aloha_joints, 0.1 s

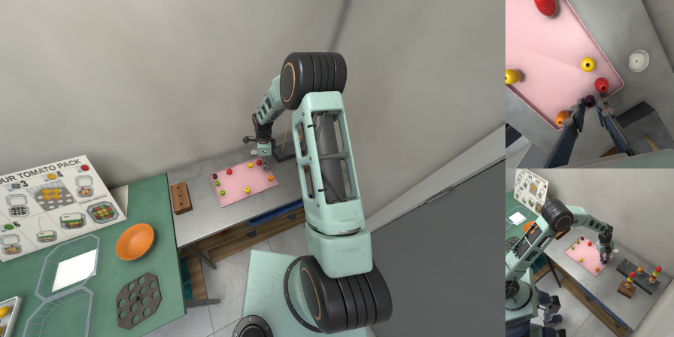R joints -16 50 5 92 -14 40 111, 541 158 38, 1 -9 -100, 99 17 0, 23. Torso joints 408. Camera -6 145 716, 60 8 -79, 14 -99 0
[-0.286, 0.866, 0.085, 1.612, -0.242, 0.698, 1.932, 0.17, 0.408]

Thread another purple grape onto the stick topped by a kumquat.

[-0.285, 0.844, 0.087, 1.617, -0.238, 0.715, 1.927, 0.14, 0.408]
